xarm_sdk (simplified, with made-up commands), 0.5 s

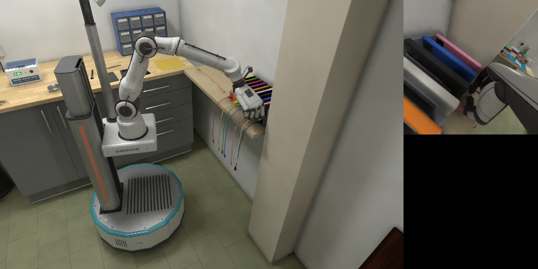R 702 -178 929, 11 10 -99, 44 -90 -4, 1, tips 24 50 155, 26 81 157, 9 64 89, -15 61 80, -31 59 72. Base. Camera 241 -1273 1728, 13 78 -61, 98 -18 -1
arm.set_servo_cartesian([702.4, -177.7, 928.6, -177.9, -8.2, 26.1])
arm.set_gripper_position(6)
arm.move_thumb(24.5, 50.2, 155.2)
arm.move_index(25.8, 81.2, 157.2)
arm.move_middle(9.5, 63.7, 89.3)
arm.move_ring(-14.6, 60.7, 79.6)
arm.move_little(-31.2, 59.4, 71.9)
base.move(0.0, 0.0, 0.0)

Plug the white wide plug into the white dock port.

arm.set_servo_cartesian([701.3, -176.9, 928.1, -177.9, -8.2, 26.1])
arm.set_gripper_position(3)
arm.move_thumb(25.2, 57.4, 152.0)
arm.move_index(27.2, 73.5, 153.3)
arm.move_middle(9.5, 63.8, 89.4)
arm.move_ring(-14.8, 61.1, 79.3)
arm.move_little(-30.6, 59.4, 71.8)
base.move(0.1, 0.1, 0.0)
